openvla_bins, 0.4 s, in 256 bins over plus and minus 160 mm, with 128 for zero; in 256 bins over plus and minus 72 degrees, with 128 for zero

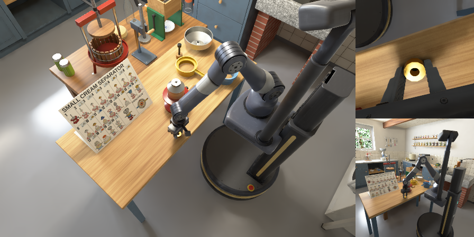R 3 82 1277, -1 52 85, -66 64 -39, 33. Base. Camera 1155, 1 -51 -86

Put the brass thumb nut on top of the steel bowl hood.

128 113 105 128 128 127 48 128 128 128
